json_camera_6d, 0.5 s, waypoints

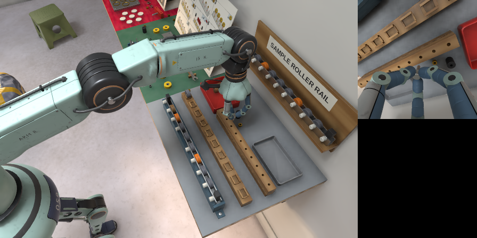R 179 -18 815, 11 69 71, 63 -60 49, 8, tips 0 -12 147, 9 6 145, -12 8 147. Base. Camera 778, -5 -58 -81
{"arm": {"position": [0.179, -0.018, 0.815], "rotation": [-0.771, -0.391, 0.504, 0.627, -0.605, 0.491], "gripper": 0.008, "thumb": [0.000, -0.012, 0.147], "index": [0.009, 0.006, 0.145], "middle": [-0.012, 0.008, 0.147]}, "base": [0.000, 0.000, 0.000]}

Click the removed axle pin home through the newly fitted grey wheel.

{"arm": {"position": [0.168, -0.019, 0.816], "rotation": [-0.628, -0.548, 0.553, 0.762, -0.579, 0.291], "gripper": 0.000, "thumb": [0.000, -0.003, 0.143], "index": [0.002, 0.001, 0.142], "middle": [-0.001, -0.001, 0.141]}, "base": [0.000, 0.000, 0.000]}
